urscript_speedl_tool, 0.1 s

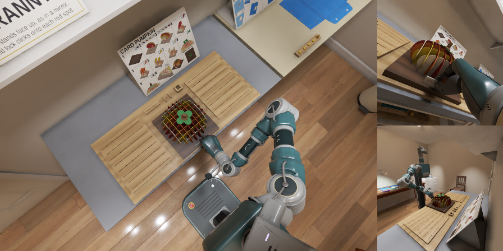R 79 1023 214, -30 84 44, -47 -54 70, 0, tips 15 38 125, 17 52 126, 7 44 65, -10 42 58, -22 41 53. Base. Camera 1082, 1 96 28, 100 -1 0

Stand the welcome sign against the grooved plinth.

speedl(in_tool([0.000, 0.000, 0.000, 0.00, 0.00, 0.00]), a=5)
rq_move(255)
set_thumb([0.000, 0.000, 0.000])
set_index([0.000, 0.000, 0.000])
set_middle([0.000, 0.000, 0.000])
set_ring([0.000, 0.000, 0.000])
set_little([0.000, 0.000, 0.000])
set_base([0.000, 0.000, 0.00])
